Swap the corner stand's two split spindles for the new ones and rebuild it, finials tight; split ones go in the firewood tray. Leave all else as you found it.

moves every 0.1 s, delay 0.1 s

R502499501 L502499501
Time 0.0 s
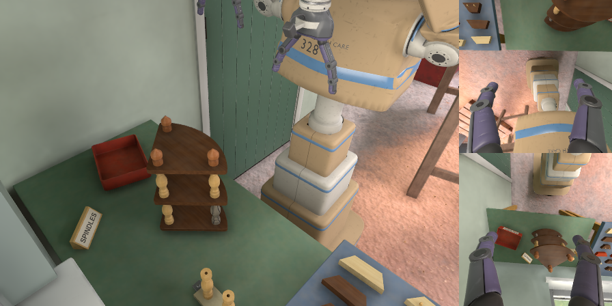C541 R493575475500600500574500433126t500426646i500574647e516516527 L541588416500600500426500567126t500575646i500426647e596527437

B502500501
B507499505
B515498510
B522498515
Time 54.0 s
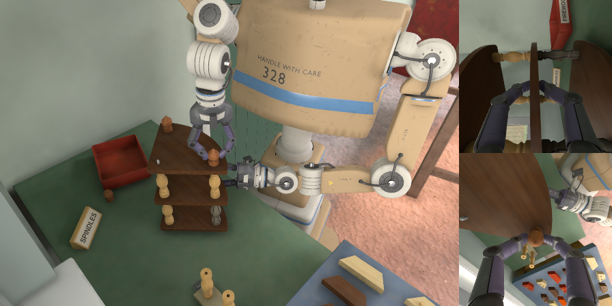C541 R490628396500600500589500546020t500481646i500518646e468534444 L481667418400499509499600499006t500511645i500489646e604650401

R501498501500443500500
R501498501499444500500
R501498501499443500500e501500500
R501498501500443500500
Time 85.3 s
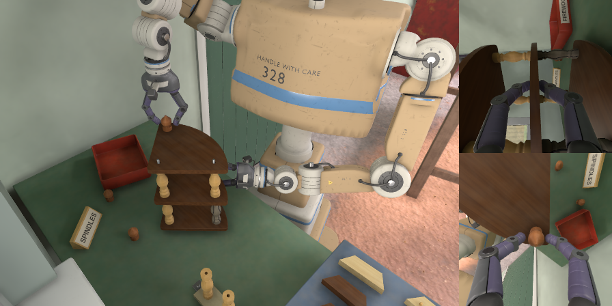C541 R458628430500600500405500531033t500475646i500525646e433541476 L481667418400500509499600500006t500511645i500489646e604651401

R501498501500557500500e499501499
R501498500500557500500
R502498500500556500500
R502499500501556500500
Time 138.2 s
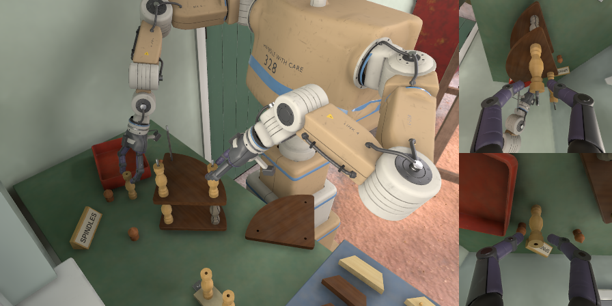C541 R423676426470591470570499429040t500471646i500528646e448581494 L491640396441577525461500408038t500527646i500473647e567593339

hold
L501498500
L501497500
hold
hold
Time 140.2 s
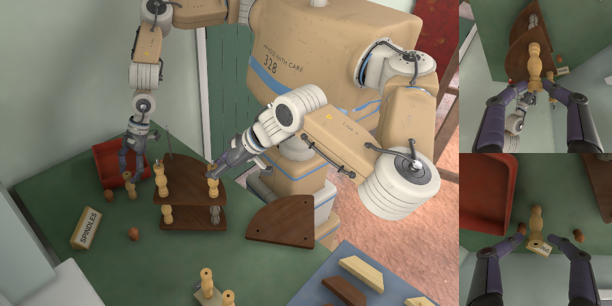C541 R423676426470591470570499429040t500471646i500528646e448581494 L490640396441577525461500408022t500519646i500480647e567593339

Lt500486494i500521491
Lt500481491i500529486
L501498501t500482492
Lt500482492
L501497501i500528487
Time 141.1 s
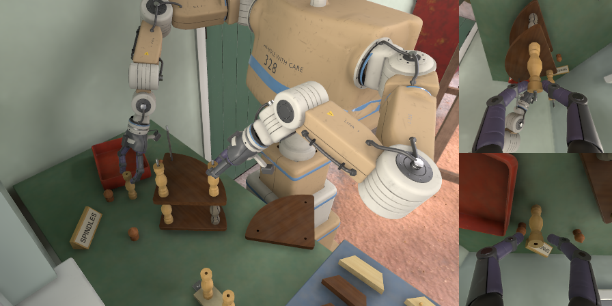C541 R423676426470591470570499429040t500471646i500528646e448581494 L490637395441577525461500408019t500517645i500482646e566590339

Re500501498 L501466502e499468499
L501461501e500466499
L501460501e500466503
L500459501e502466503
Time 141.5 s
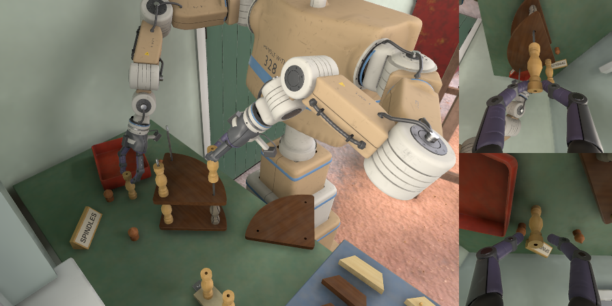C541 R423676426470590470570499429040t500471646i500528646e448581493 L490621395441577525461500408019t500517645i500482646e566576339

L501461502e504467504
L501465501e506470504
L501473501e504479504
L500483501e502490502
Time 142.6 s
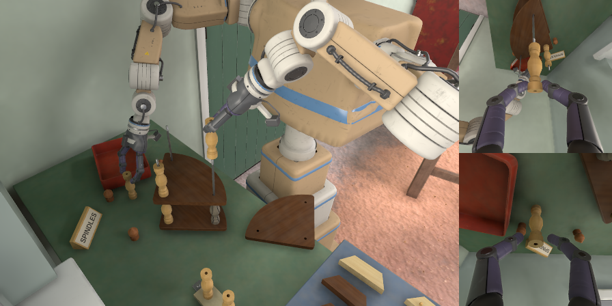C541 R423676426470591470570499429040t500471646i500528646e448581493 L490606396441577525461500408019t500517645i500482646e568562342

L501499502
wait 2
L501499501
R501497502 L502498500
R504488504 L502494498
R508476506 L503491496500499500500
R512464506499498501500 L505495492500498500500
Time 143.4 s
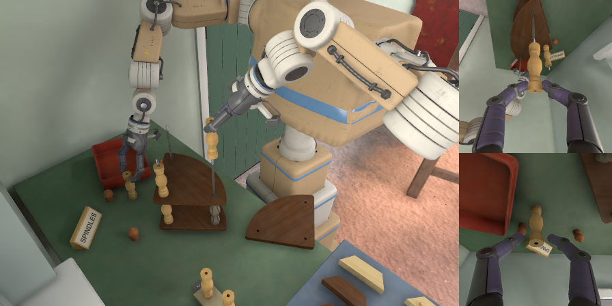C541 R424673427470590470570500429040t500471646i500528646e447578495 L491605395441577525461500408019t500517645i500482646e569561341

R514456505498496501500 L506503487500497500500
R516448499497493502500 L506516486500495500500
R518445494496490503500 L506529487500494500500
R523448487494489503500 L507542485499492500500
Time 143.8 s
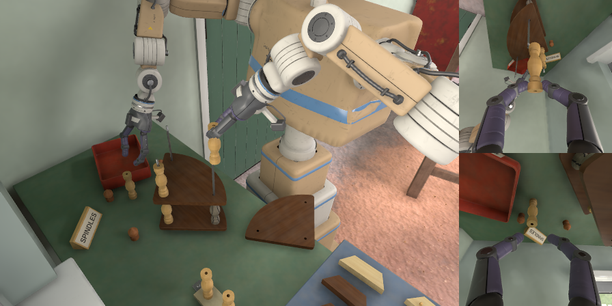C541 R431650427470588462577499436040t500471646i500528646e447565503 L493611389440577521467501405019t500517645i500482646e573566339

R529456481494489503500e507476502 L508550482499491500500
R536466474494489504500e510481489 L509554481500490500500
R541476468494489505500e511488480 L509554481500490500500
R543483466494489505500e511495475 L509555481500490500500
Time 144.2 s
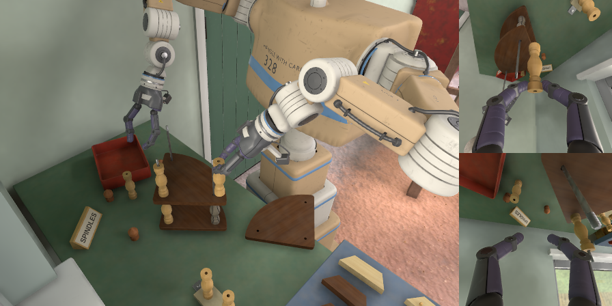C541 R443637418472583452585498447040t500471646i500528646e451557500 L496631381438577514479500402019t500517645i500482646e578580335

R540487468494491504500e512496474 L508554481500490500500
R531491475495493503500 L508555481500490501500
R521493484496495502500 L508553482500490501500
R511496493 L507547486500492501500
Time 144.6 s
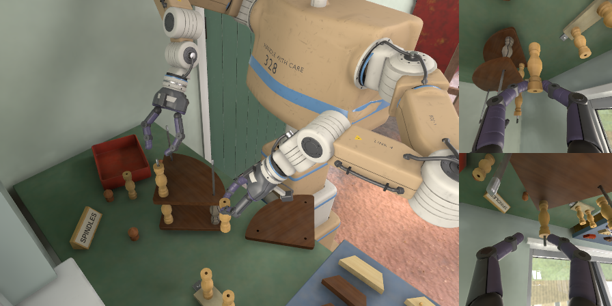C541 R458632405474577442591500458040t500471646i500528646e455555491 L499655372436577505493501400019t500517645i500482646e587596335

L504539491500495501500
L502532496500497501500e508518504
L500526499e503513503
L499518501
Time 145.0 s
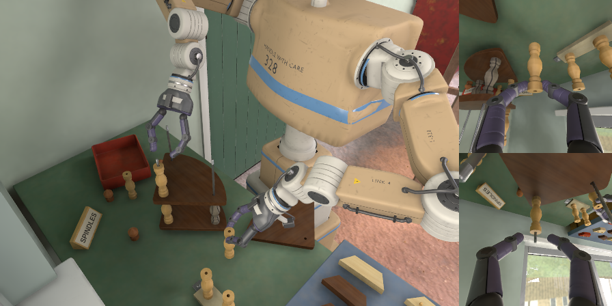C541 R459631404474577441591500459040t500471646i500528646e455555490 L501672368436577500500501400019t500517645i500482646e591604337

L500510501
L500503501
hold
hold
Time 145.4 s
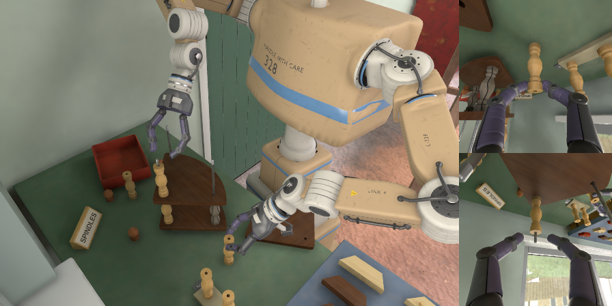C541 R459631404474577441591500459040t500471646i500528646e455555490 L501676368436576500500501400019t500517645i500482646e591606337

hold
hold
R500499502 L499498502
hold
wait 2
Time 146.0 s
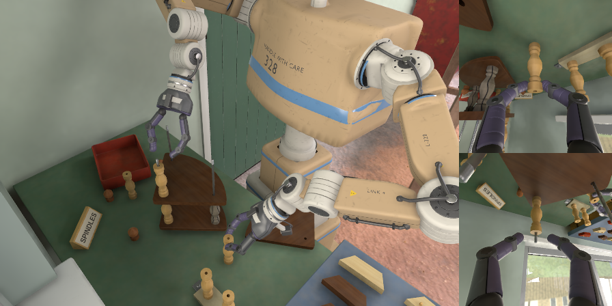C541 R459632404474577441591500459040t500471646i500528646e455556491 L500676368436576501500501400019t500517645i500482646e591606337

Lt500491497i500515495
Lt500499500i500501500
Lt500502500i500498500
Lt500504500i500496500
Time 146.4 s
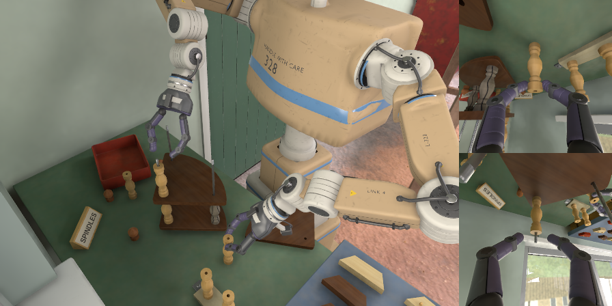C541 R459632404474577441591500459040t500471646i500528646e455556491 L500676368435576501500501400023t500519646i500480647e591606337

Lt500509500i500492500
Lt500510500i500491500
Lt500507500i500494500
Lt500502500
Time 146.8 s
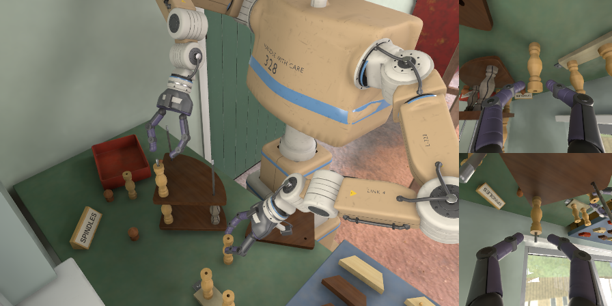C541 R459632404474577441591500459040t500471646i500528646e455556491 L500676368436576501500501400040t500528646i500472647e591606337

hold
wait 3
R499505497t500503500i500497500
R497511492t500508498i500489498
R496513490500499500500t500504499i500495499
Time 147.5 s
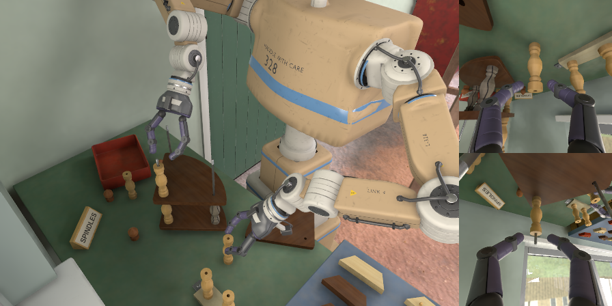C541 R459634402474577441591500459034t500474646i500525646e455558489 L500676368436576500500501400040t500528646i500472647e591606337

R496512491t500498500i500501500
R496511493t500496501i500505501
R497509494
R499505497
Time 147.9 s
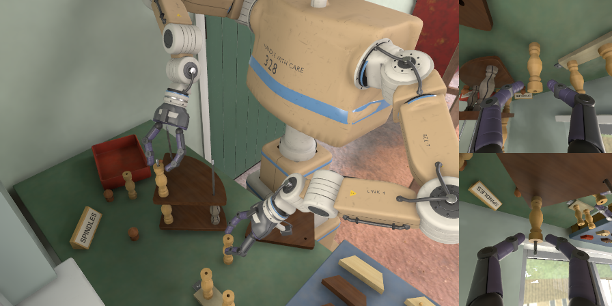C541 R457639398475577441592500460036t500473646i500526646e455562486 L500676368436576501500501400040t500528646i500472647e591606337

R500501500
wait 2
Rt500504500i500496500
hold
Rt500505500i500496500
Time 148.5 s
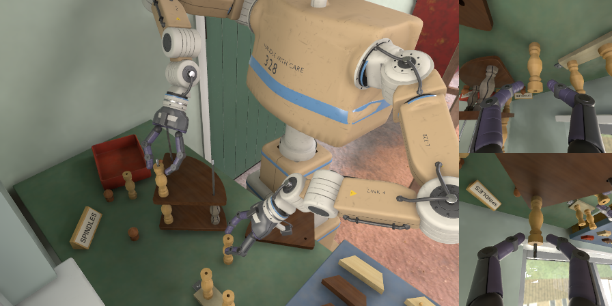C541 R457640398475577441592500460030t500477646i500523646e455563485 L500676368436576501500501400040t500528646i500472647e591606337

Rt500504500i500496500
Rt500504500i500496500
Rt500504500i500496500
Rt500504500i500496500
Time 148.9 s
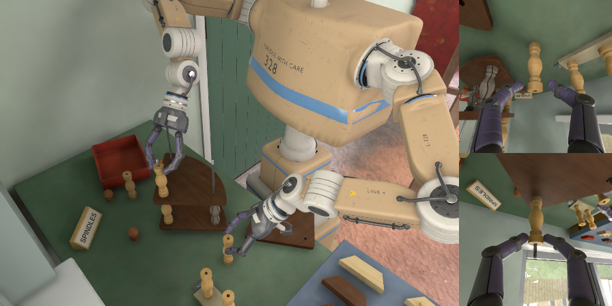C541 R457640398475577441592500460022t500481646i500520647e455563485 L500676368436576501500501400040t500528646i500472647e591606337

Rt500501500i500499500
Rt500507497i500489496
Rt500514494i500478491
Rt500519492i500472487
hold
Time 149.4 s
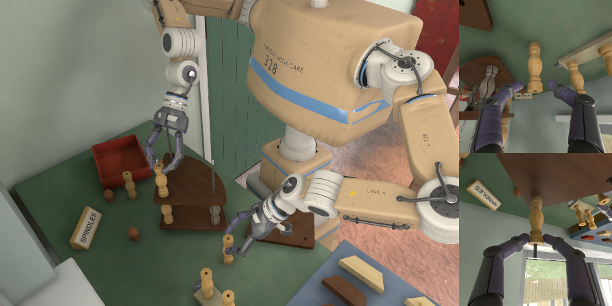C541 R456640398475577441592500460019t500482645i500518646e455563485 L500676368436576501500501400040t500528646i500472647e591606337

R501498502t500519492
R501497502
R501494502
R501486502
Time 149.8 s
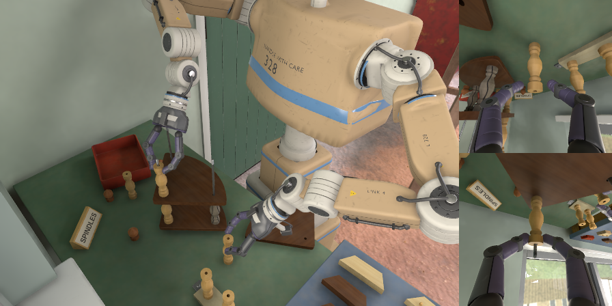C541 R457639398475577441592500460018t500483645i500518646e455562486 L500676368436576501500501400040t500528646i500472647e591606337

R501478502e504486502
R501469502e506480503
R501463502
R500460502
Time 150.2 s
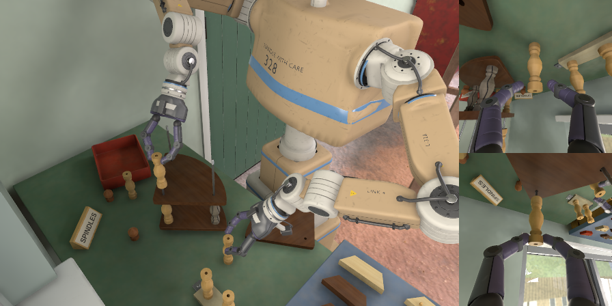C541 R457628398475577441592500460018t500483645i500518646e457555488 L500676368436576501500501400040t500528646i500472647e591606337

R500459501
R500460501
R500462501
R500470502
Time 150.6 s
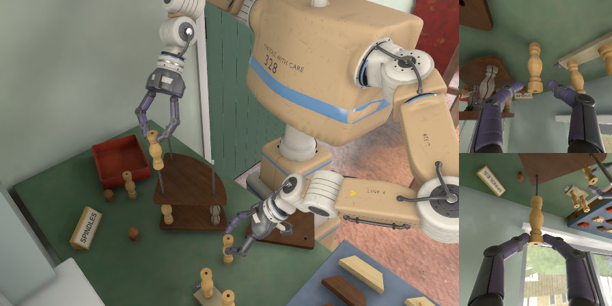C541 R457611398475577441592500460018t500483645i500518646e460546491 L500676368436576501500501400040t500528646i500472647e591606337

R501477501
R500488502
hold
hold
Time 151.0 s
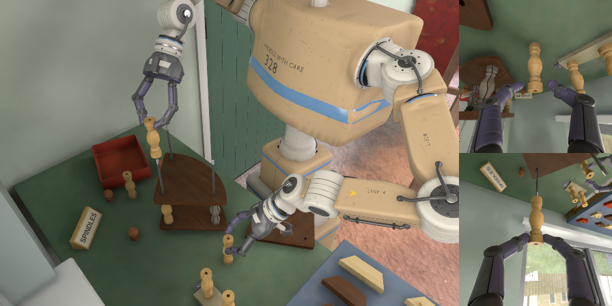C541 R456605398475577441592500460018t500483645i500518646e462544492 L500676368436576501500501400040t500528646i500472647e591606337

hold
R500496502e503497500 L507490501t500502500i500499500
R497494502 L514482501499501500500
R489500503 L517480499499500500500
R481511505500499500500 L515481494499498499500
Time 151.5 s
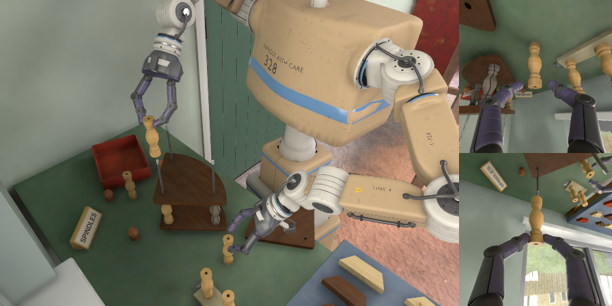C541 R455604398475577441592500460018t500483645i500518646e462543492 L504672368435576500500500400042t500530646i500471647e595602336

R471522506500497500500 L510486485500495499500
R463531508499497500500 L505490475500492499500
R467541507499497500500 L501493463500487499500
R474548506499497501500 L500494453500484499500
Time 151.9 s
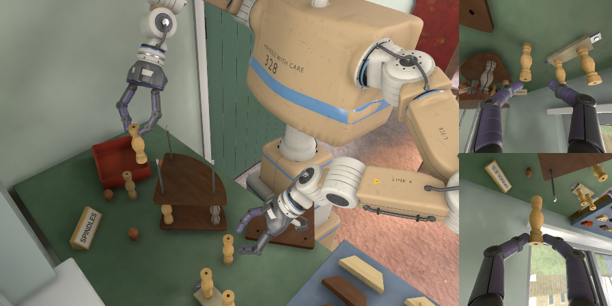C541 R442616400477577440593499463018t500483645i500518646e454553496 L508667359437577494509500400042t500530646i500471647e599598335

R480551505500497501500e486533501 L500495451499483500500
R483552505500497500500e489533498 L500495455499484501500
R484554505499497500500e490536499 L500495465499487501500
R483554505499497500500e492538498 L500496477500492501500
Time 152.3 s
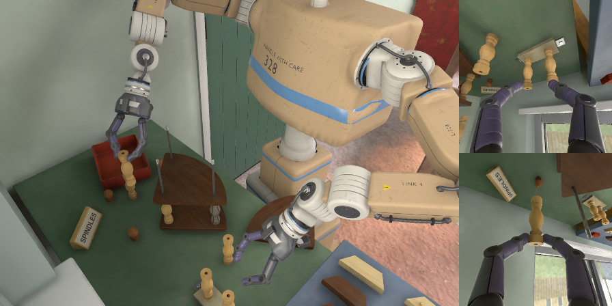C541 R433641401480577439595500468018t500483645i500518646e449567496 L508665337440577478534500406042t500530646i500471647e602596335

R484553505499497500500e495537497 L500497490500496500500
R486550505499497500500 L500498498
R490544504499497501500
R494536503 L501498502499500500500
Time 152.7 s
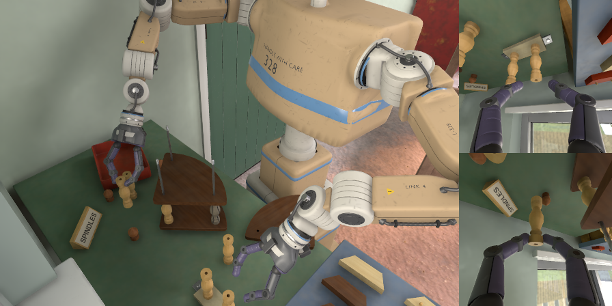C541 R427661402483577438596499472018t500483645i500518646e447583495 L508665334441577476537500407042t500530646i500471647e602596335

R498530502 L501498502
R500524501
R501516501
R500509502
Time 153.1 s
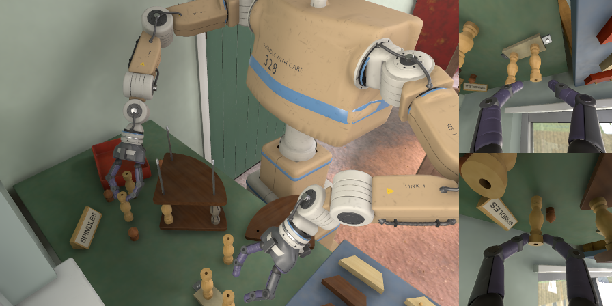C541 R426674402483576438596500474018t500483645i500518646e448591493 L508665334441577476537500407042t500530646i500471647e602596335

hold
hold
R501499502
hold
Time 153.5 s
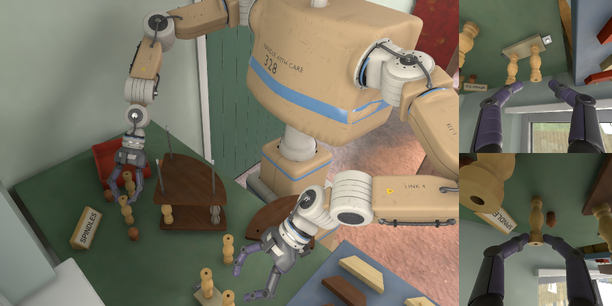C541 R426676402483576437596500473018t500483645i500518646e448592493 L508665334440577476537500407042t500530646i500471647e601596335

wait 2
Rt500509497i500486495
Rt500499500i500499500
Rt500498500i500502500
Rt500496500i500504500
Rt500491500i500509500
Rt500490500i500509500
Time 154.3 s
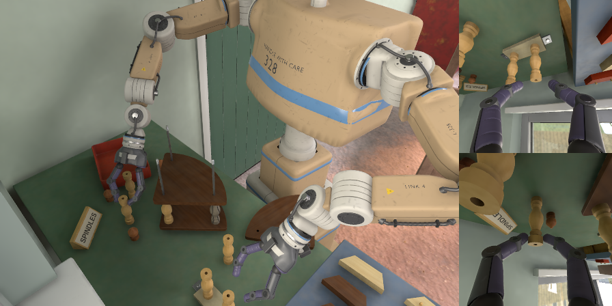C541 R426676402483576437596500473028t500478646i500522646e448592493 L508665334441577476537500407042t500530646i500471647e601596335

Rt500494500i500506500
hold
hold
hold
R503488508t500502500i500498500
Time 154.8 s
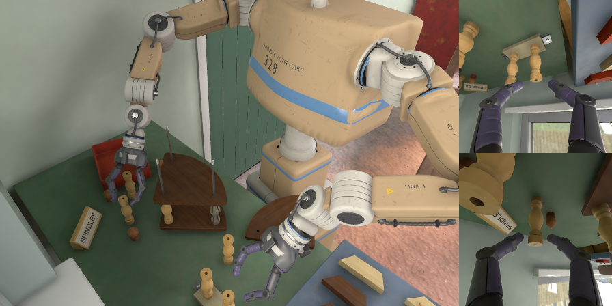C541 R426676403483576438596500473040t500471646i500528646e448592493 L508665334440577476537500407042t500530646i500471647e601596335

R505479517499501499500t500508498i500488497
R506476526493504498500t500503500i500496500
R507478532486508497500t500510498i500486497e487497549
R508484537476512494500t500498501i500504502e490514564
